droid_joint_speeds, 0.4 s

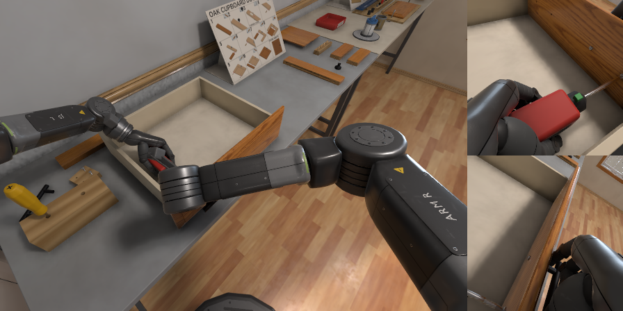R joints 78 -3 -99 101 -137 110 -39, 394 82 76, 13 11 -99, 80 -60 3, 60, tips 14 -7 125, 13 91 126, 7 45 63, -10 43 56, -22 41 51. L joints 83 50 -108 67 -37 64 139, 461 257 42, -55 -29 -78, -62 77 16, 15, tips 21 -32 123, 24 -74 126, 5 -49 112, -10 -37 102, -22 -40 100. Torso joints 297. Base. Head 5 48. Camera 90 10 583, 64 6 -77, 9 -100 0

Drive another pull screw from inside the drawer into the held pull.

[0.01, 0.01, 0.00, 0.02, 0.01, 0.01, 0.00, 0.35, -0.001, -0.009, -0.004, -0.001, 0.014, 0.000, 0.000, 0.000, 0.000, 0.000, 0.000, 0.000, 0.000, 0.000, 0.000, 0.13, -0.01, 0.17, -0.06, -0.06, 0.07, -0.40, 0.99, 0.000, 0.000, 0.000, 0.000, 0.000, 0.000, 0.000, 0.000, 0.000, 0.000, 0.000, 0.000, 0.000, 0.000, 0.000, 0.000, 0.000, 0.000, 0.000, 0.00, 0.00]
